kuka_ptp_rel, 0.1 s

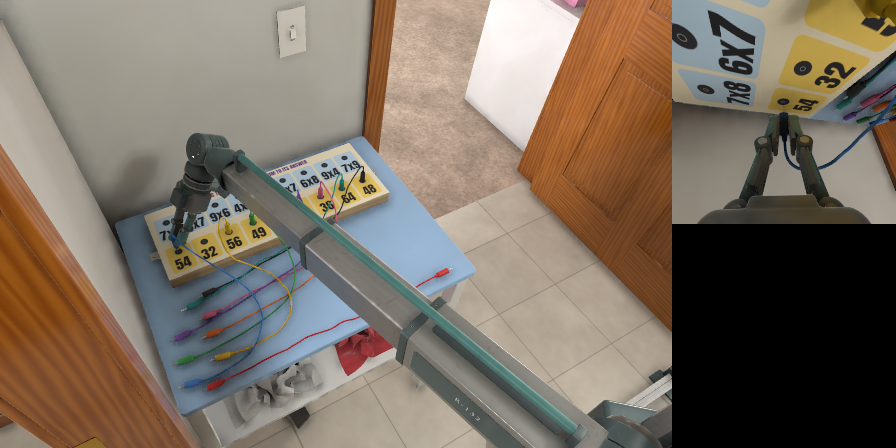R joints 35 88 225 231 35 -91 -95, 866 -411 83, 28 50 -82, -87 50 0, 11. Torso joints 574. Base. Camera 378 222 1030, 11 -62 -78, -98 -20 2

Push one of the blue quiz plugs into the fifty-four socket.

PTP_REL {A1 0.01, A2 -0.12, A3 -0.4, A4 -0.4, A5 0.00, A6 0.10, A7 -0.07}
GRIP(0.0)
